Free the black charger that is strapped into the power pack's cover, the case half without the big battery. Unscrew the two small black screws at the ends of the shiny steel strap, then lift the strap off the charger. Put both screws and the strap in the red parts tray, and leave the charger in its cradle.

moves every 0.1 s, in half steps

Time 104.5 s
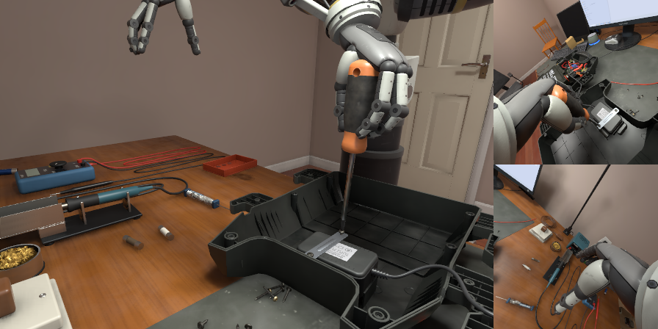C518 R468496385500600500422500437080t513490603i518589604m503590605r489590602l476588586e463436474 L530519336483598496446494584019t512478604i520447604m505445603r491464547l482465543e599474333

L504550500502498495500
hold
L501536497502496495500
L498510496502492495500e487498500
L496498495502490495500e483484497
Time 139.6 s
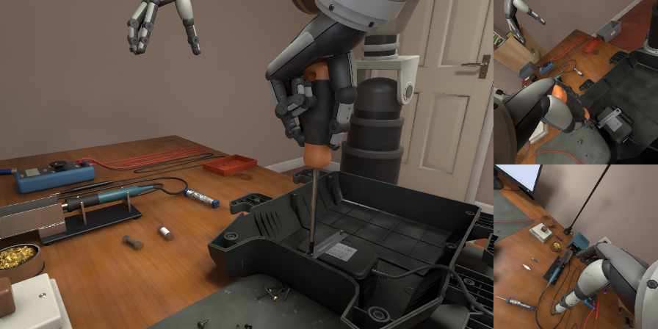C518 R468496385500600500422500437080t513490603i518589604m503590605r489590602l476588586e463436474 L517520326514599502563493423019t512477604i520446604m506444604r491464547l482465543e594464331

L509550496501410497500e577504494
L512550497504406498500e576502497
L510550498504410498500
L511550499503418496500
L512550501503424496500
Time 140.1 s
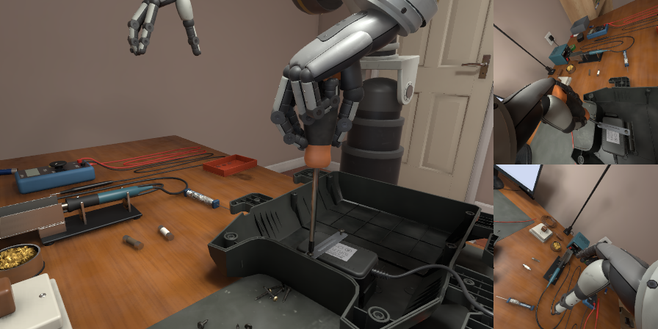C518 R468497385500600500422500437080t513490603i518589604m503590605r489590602l476588586e463436474 L516520326507599512600494492019t512477604i520446604m506444604r491464547l482465543e611461330

L512550501504426498500
L512550501504426498500
L512550501503422496500
L511550499503418496500
L509550500501414497500
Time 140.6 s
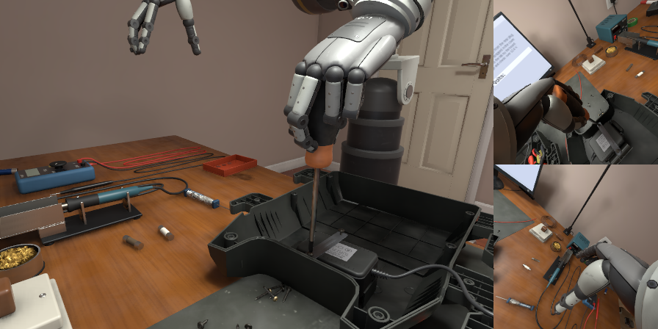C518 R468497385500600500422500437080t513490603i518589604m503590605r489590602l476588586e463436474 L517520325495599514576495565019t512477604i520447604m506444604r491464547l482465543e615461330

L510550502503408496500
L509550500503404496500
L509550500501402497500
L510550502501402497500
L510550502503402496500e432542515
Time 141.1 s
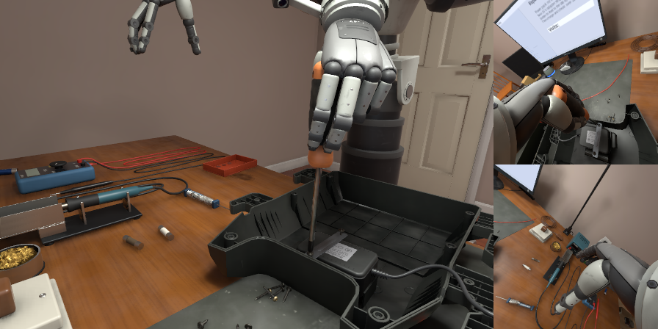C518 R468496385500600500422500437080t513490603i518589604m503590605r489590602l476588586e463436474 L517520325484599506499494600019t511477604i520447604m506444604r491464547l482465543e604469332

L507550501503402496500e427540519
L505550502502404495500e427542524
L506550504502422495500e442538523
L506550504500458496500
hold
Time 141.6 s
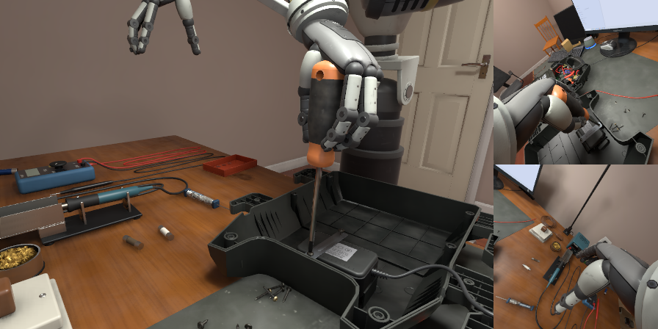C518 R468496385500600500422500437080t513490603i518589604m503590605r489590602l476588586e463436474 L517520325483598496441493581019t511477604i520447604m506444604r491464547l482465543e589474335

hold
hold
L500524496504494494500
L495500494505490496500
L494496492
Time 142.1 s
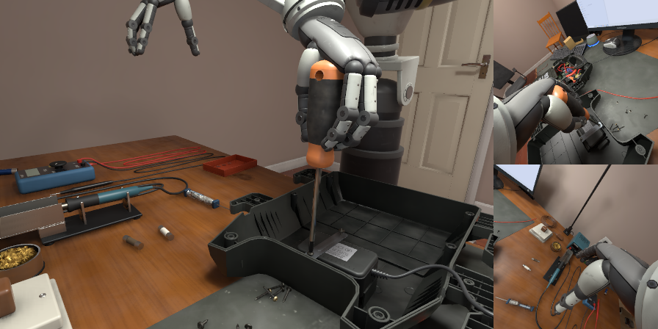C518 R467497384500600500422500437080t513490603i518589604m503590605r489590602l476588586e463436474 L517519324485599497438492578019t512477604i520446605m506443604r491464547l482465543e587474335

L499494498499504498500
L501494502499544498500
L500500500500584500500
L504504498500604500500e581468479
L504504503500608500500
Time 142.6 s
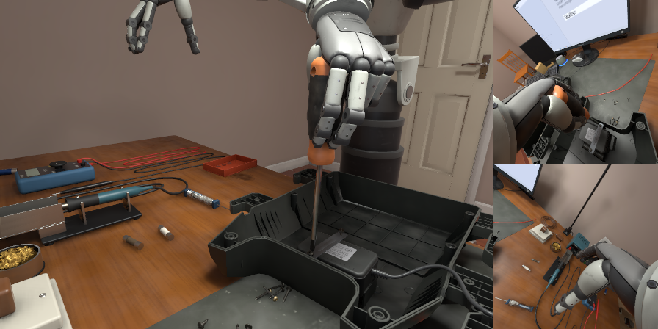C518 R467496384500600500422500437080t513490603i518589604m503590605r489590602l476588586e463436474 L517519325487599506495493600019t512477604i520445605m506443604r491464547l482465543e598470332

L502502504500608500500
L502502504502608499500
L504502503502606499500e560470496
L501502502500602500500
L501500502500594500500e525470497
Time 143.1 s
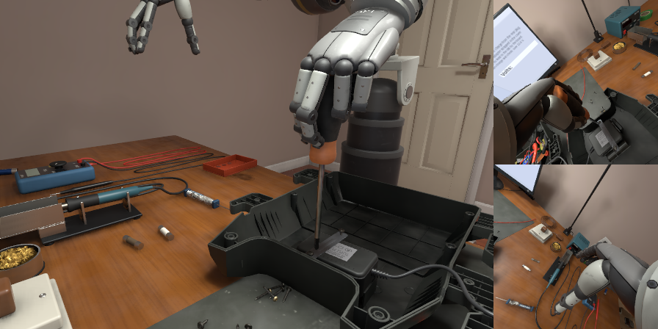C518 R467496385500600500422500437080t513490603i518589604m503590605r489590602l476588586e463436474 L518519326499599514580493560019t512477604i520445605m506443604r491464547l482465543e615463330

L501500502501586502500
L501500502503580501500
L503504501502580499500
L501502502500580500500
L502502504500584500500
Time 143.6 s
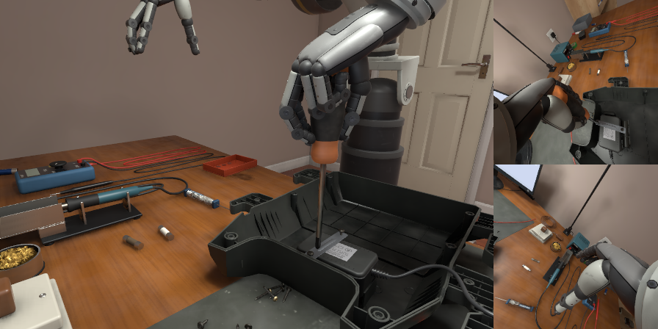C518 R467496384500600500422500437080t513490603i518589604m503590605r489590602l476588586e463436474 L519519326509599512599492489019t512477604i520445605m506443604r491464547l482465543e614460330

L503500505500592500500
L503500505500598500500
L504502505500604500500e424508503
L504502503500592500500
L501500502500550500500
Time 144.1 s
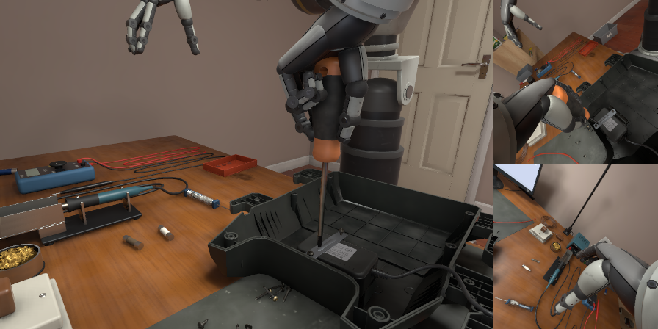C518 R467497384500600500422500437080t513490603i518589604m503590605r489590602l476588586e463436474 L520519327514599501557493418019t512477604i520445605m506443604r491464547l482465543e598463331

hold
L502500499499502498500
hold
hold
L488502494
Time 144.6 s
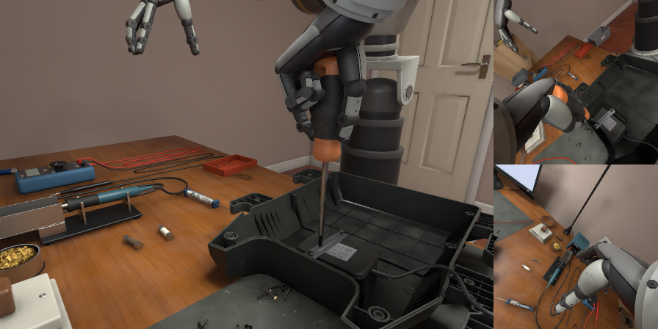C518 R467497385500600500422500437080t513490603i518589604m503590605r489590602l476588586e463436474 L519519327515599501555492417019t512477604i520445605m506443604r491464547l482465543e596463331

L480502492
L484502494
L494504496
L500504500
L501508502
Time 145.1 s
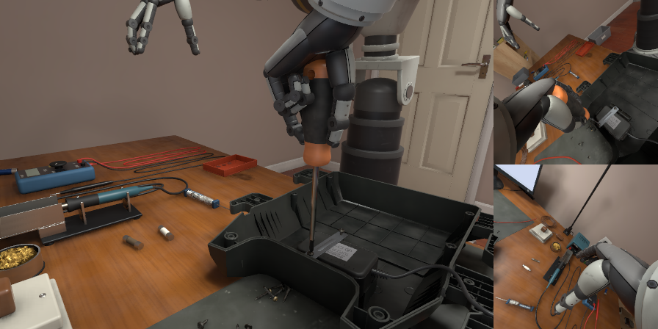C518 R467497384500600500422500437080t513490603i518589604m503590605r489590602l476588586e463436474 L517519326515599501555492417019t512477604i520445605m506443604r491464547l482465543e592464332

L503514501
L503520501
L507532501
L508542503500494500500
L509548500501460497500
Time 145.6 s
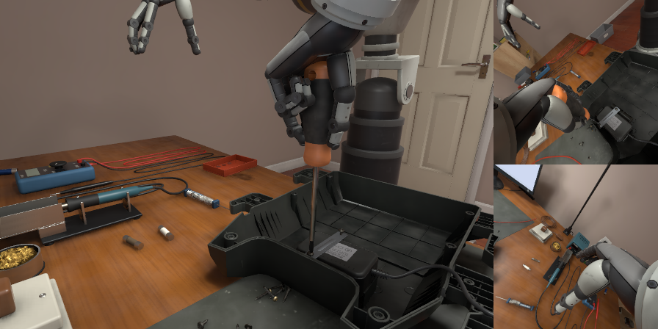C518 R468496385500600500422500437080t513490603i518589604m503590605r489590602l476588586e463436474 L517520327513599501560493420019t512477604i520446604m506444604r491464547l482465543e593464332

L508550498501426497500e564510494
L509550496501410497500e574502493
L509550496504406498500e572500497
L509550496504410498500
L512550497503416496500
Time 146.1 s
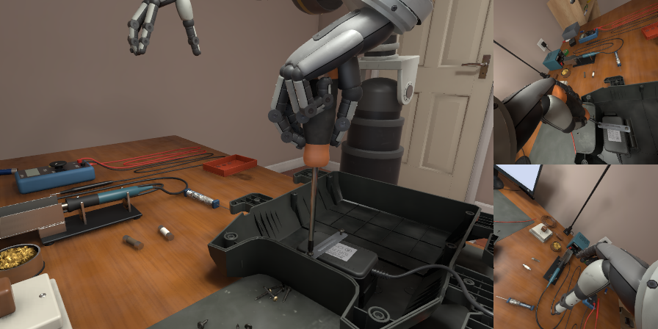C518 R468497385500600500422500437080t513490603i518589604m503590605r489590602l476588586e463436474 L516520326508599510598494481019t512477604i520446604m506444604r491464547l482465543e609461330

L511550499503420496500
L511550499504424498500
L513550500503424496500
L513550500503420496500
L511550499501416497500
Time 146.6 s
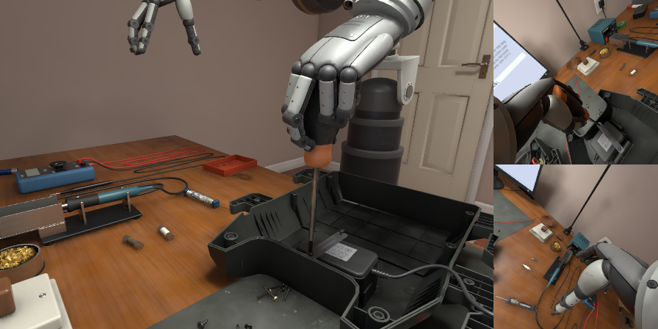C518 R468497385500600500422500437080t513490603i518589604m503590605r489590602l476588586e463436474 L516520326498599514586494550019t512477604i520446604m506444604r491464547l482465543e615461330

L511550499503412496500
L511550499503406496500
L511550499503402496500
L509550500503402496500
L510550502503402496500
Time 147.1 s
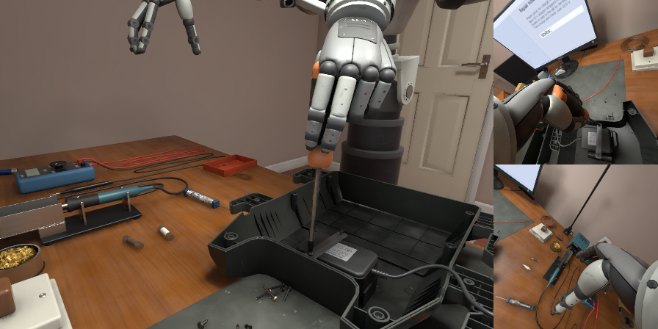C518 R468496385500600500422500437080t513490603i518589604m503590605r489590602l476588586e463436474 L517520325485599508510494599019t512477604i520446604m506444604r491464547l482465543e606468331

L510550502502404495500e431542517
L508550503502404495500e428540521
L508550503502406495500e432542524
L508550503502434495500e454534520
hold
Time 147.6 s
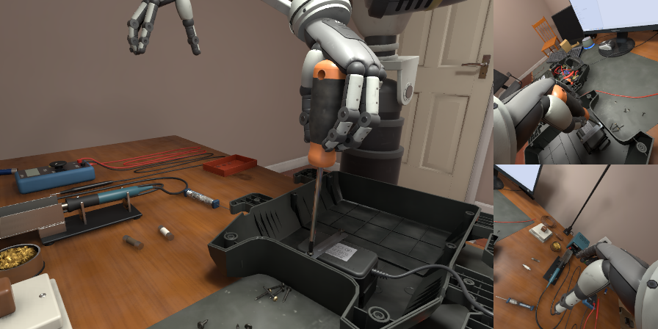C518 R468497385500600500422500437080t513490603i518589604m503590605r489590602l476588586e463436474 L517520325483598497442493581019t512477604i520446604m506444604r491464547l482465543e590474335

L505550502502494495500
hold
L503548501
L500528500502494495500
L496504497502490495500
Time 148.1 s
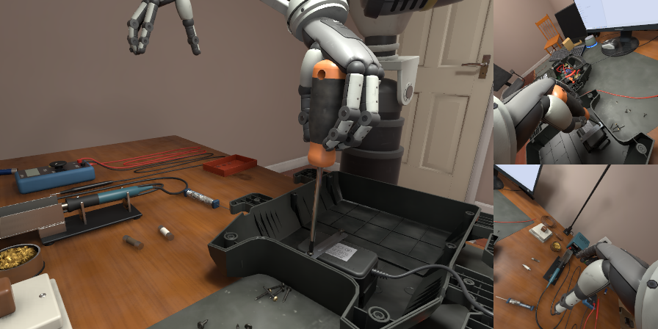C518 R468497385500600500422500437080t513490603i518589604m503590605r489590602l476588586e463436474 L517520325484599497440493579019t512477604i520446604m506444604r491464547l482465543e589475335

L496496495
L497494499500500500500
L501494502500534500500
L502500499500578500500
L502504499499602498500e577468481
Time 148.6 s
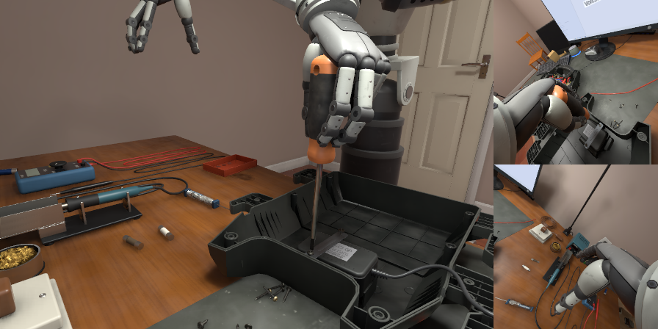C518 R467496385500600500422500437080t513490603i518589604m503590605r489590602l476588586e463436475 L517519325485599503472493596019t512476604i520445605m506443604r491464547l482465543e593472334

L503502501499606498500
L501500502500608500500
L502504504502608499500
L501504502502606499500e564470494
L502504504502604499500
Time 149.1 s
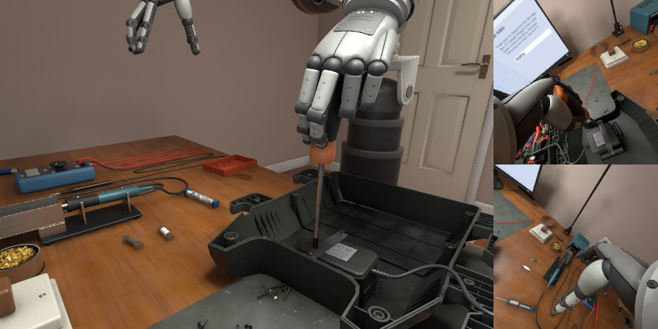C518 R467496384500600500422500437080t513490603i518589604m503590605r489590602l476588586e463436474 L517519326494599513557493582019t512476604i520445605m506443604r491464547l482465543e613464331

L501500502501596502500e530470497
L503500501501586502500
L503500501502580499500
L501502502502580499500
L499502503500580500500
